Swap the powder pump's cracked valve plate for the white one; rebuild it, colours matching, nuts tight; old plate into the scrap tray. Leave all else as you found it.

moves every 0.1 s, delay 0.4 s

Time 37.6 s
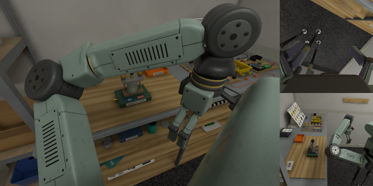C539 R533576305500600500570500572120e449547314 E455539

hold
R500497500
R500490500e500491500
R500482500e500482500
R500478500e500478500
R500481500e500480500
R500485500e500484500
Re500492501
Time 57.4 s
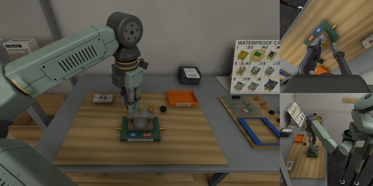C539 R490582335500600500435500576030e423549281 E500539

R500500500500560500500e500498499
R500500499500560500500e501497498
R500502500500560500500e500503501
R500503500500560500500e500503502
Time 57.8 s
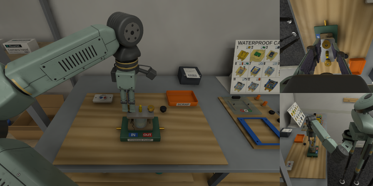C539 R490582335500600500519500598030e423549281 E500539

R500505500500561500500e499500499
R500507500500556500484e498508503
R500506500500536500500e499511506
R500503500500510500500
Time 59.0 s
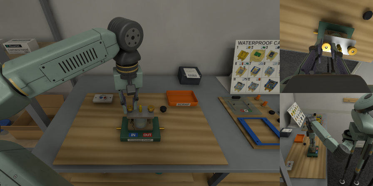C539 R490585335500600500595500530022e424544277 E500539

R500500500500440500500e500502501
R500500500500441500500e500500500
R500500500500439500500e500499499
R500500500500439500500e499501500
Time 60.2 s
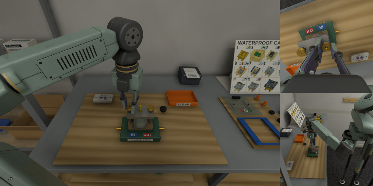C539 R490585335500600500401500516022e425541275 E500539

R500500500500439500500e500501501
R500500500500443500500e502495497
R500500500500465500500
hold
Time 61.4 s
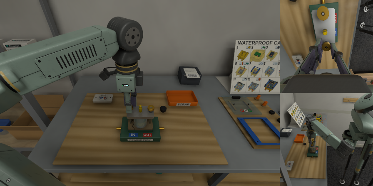C539 R490585335500600500491500400023e425540274 E500539

R500497500500561501500e501499501
R500499500500561501500e501498500
R500500500500561500500e500500500
R500500501500560500500e500500500
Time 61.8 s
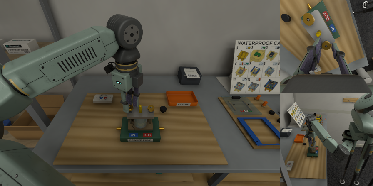C539 R490583335500600500439500421030e423549280 E500539

R500500500500560500500e500498498
R500500500500560500500e500500500
R500500500500560500500e500501501
R500500500500560500500e500500500
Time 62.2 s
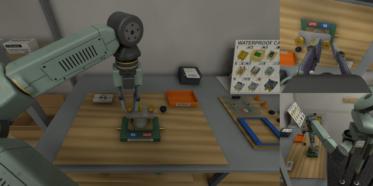C539 R490582335500600500400500498030e423549281 E500539

R500500500500560500500e500499499
R500500500500559500500e500501501
R500500500500561500500e500500500
R500500500500561500500e501499500
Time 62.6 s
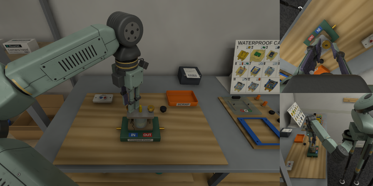C539 R490582335500600500436500577030e423549281 E500539

R500500500500560500500e501498499
R500500500500561500500e500501501
R500502500500561500500e500501501
R500504500500560500500e500502501
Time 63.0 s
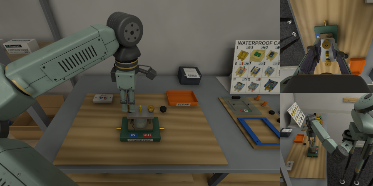C539 R490582335500600500520500598030e423549281 E500539

R500505500500560500500e500500499
R500506500500556500484e499502500
R500505500500535500500e499503501
R500503500500508500500
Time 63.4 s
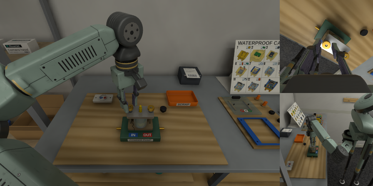C539 R490583335500600500589500546030e423549281 E500539

R500501500500477501500
R500501500500453501500
R500501500500441500500
R500501500500439500500e504483488
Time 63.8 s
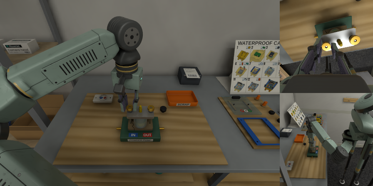C539 R490585335500600500597500474024e423551281 E500539

R500501499500440500500e501496497
R500501499500440500500e499501500
R500501499500439500500e499502501
R500501499500439500500e500499499
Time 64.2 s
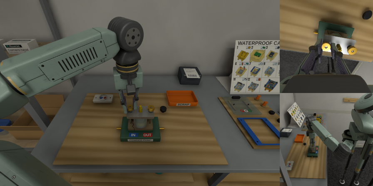C539 R490585335500600500596500529022e424543277 E500539

R500501499500440500500e500500499
R500501499500439499500e499503501
R500501499500440499500e499502500
R500501499500439500500e501496497
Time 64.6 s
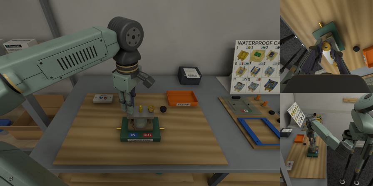C539 R490585335500600500537500593022e425542276 E500539

R500501499500440500500e501498498
R500501500500439500500e499503502
R501501500500439500500e499502501
R501501500500439500500e500500500
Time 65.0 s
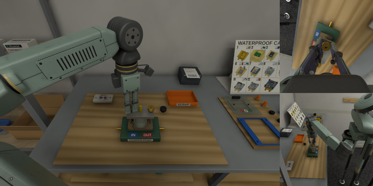C539 R490585335500600500451500587022e424542275 E500539

R501501500500440500500e500499499
R500501500500441500500e500500500
R500501500500439500500e499503502
R500501500500439500500e500500500
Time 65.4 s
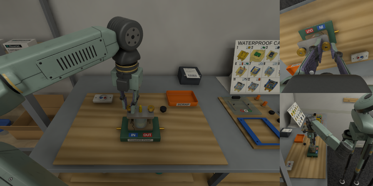C539 R490585335500600500401500517022e425541275 E500539

R500501500500441500500e500499499
R500501500500444500500e499503501
R500501500500463500500
R500501500500486500500e500502501
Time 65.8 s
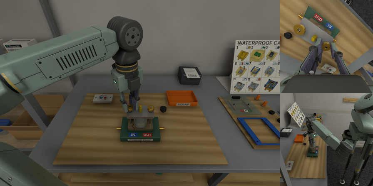C539 R490585335500600500425500433022e425541275 E500539

hold
hold
R500500500500500500510
R500499500500504500508
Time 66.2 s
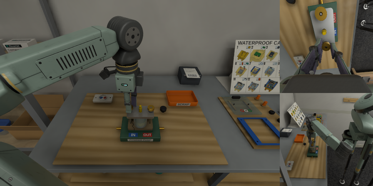C539 R490585335500600500490500401022e425541275 E500539

R500497500500525500500
R500495500500548500500
R500495501500558500500e497521516
R500495501500560500500e499514512
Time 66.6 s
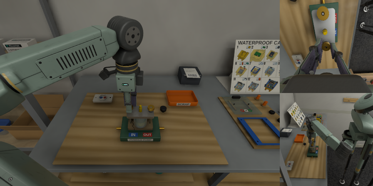C539 R490584335500600500492500400024e425541275 E500539

R500497500500561500500e500504504
R500499500500560500500e500496497
R500500500500559500500e500497498
R500500500500560500500e500503502
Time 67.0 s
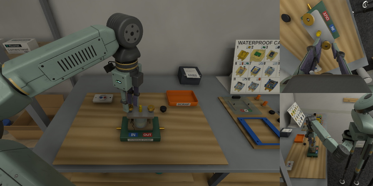C539 R490583335500600500439500421030e423548280 E500539

R500500500500561500500e500502501
R500500500500561500500e500497498
R500500500500560500500e500498499
R500500500500560500500e500503502
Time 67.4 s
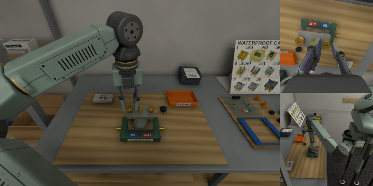C539 R490582335500600500400500498030e423549281 E500539

R500500501500560500500e500501501
R500500501500560500500e500496498
R500500500500559500500e500497498
R500500499500561500500e499505502
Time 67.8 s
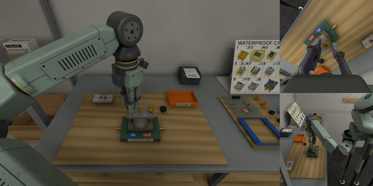C539 R490582335500600500436500577030e423549281 E500539

R500500500500560500500e500503502
R500500500500560500500e501496498
R500501500500560500500e500498498
R500503500500560500500e499505502
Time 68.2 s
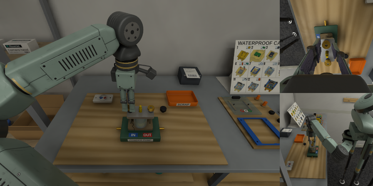C539 R490582335500600500519500598030e423549281 E500539

R500506500500559500500e499504501
R500507500500557500484e499504501
R500505499500535500500e499503500
R500503500500510500500e500499499
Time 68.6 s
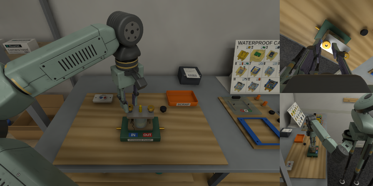C539 R490582335500600500589500546030e423549281 E500539

R500501500500477500500
R500500500500453500500
R500500500500442500500
R500500500500439500500e505480488
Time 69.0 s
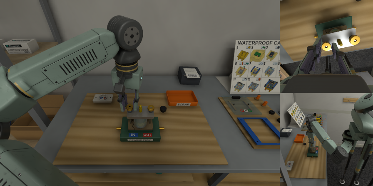C539 R490585335500600500597500474027e423551281 E500539

R499499500500440500500e502493496
R499499500500440500500e500501501
R499499500500440500500e501498499
R499499500500439500500e501498499
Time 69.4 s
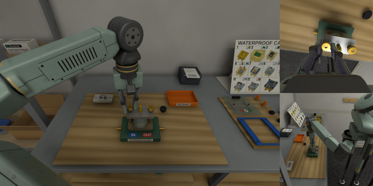C539 R490585335500600500596500529022e424543276 E500539

R499499500500440500500e500501501
R500499499500439500500e500501501
R500499499500440500500e500501501
R500499499500441500500e500498498
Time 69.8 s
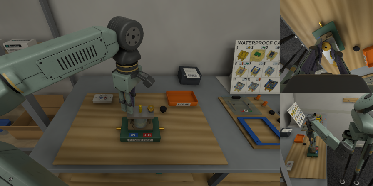C539 R490585335500600500537500593022e425541275 E500539

R500498499500440500500e500498498
R500498499500439500500e499502501
R500498499500439500500e499501500
R500498499500439500500e500499499
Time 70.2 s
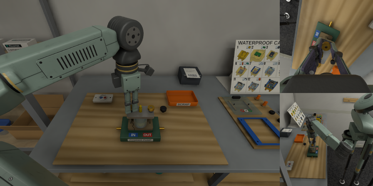C539 R490585335500600500451500587022e425541275 E500539

R500498499500440500500e501497498
R501498499500439500500e500499500
R501498499500441500500e500502502
R501498500500441500500e501498500
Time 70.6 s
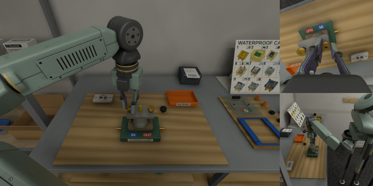C539 R490585335500600500401500516022e425541275 E500539

R501497500500440500500e501497499
R500498500500443500500e500501501
R500500500500465500500e499504502
R500501500500488500500
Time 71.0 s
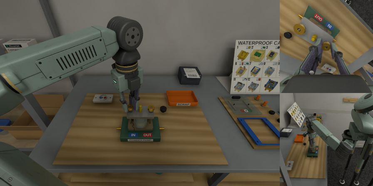C539 R490585335500600500425500434022e425541275 E500539

hold
R500500500500500500500
R500498500
R500491500500503500500
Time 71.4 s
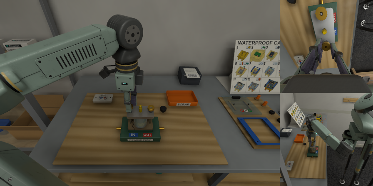C539 R490584335500600500489500401022e425541275 E500539

R498486500500509500500
R489489503500522500500
R479496505500535500500
R473505507500545500500e488526500
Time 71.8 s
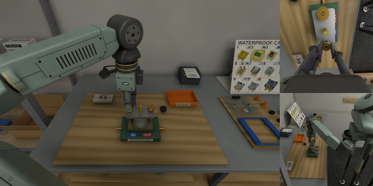C539 R490583335500600500491500400022e425541275 E500539

R471513507500550501500e489515490
R471517507500552501500e491509486
R472519506500553500500e491509485
R474523506500553500500e492509486
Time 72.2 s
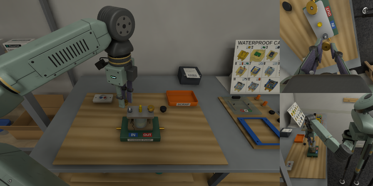C539 R484580336501600500453500412022e423545276 E500539

R478525505501552500500e493506485
R482529504501554500500e493512489
R485531503500553500500e494511492
R489533503500553501500e494515495
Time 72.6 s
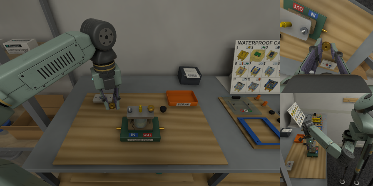C539 R472588339501600500405500469022e419552272 E500539

R492533502501553500500
R495534501500550500500
R497531500500542500500
R500525499500527500500
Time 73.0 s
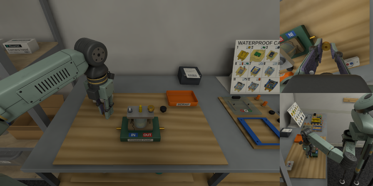C539 R464601341500600499411501545022e416556267 E500539

R500516500
R500508500
hold
hold
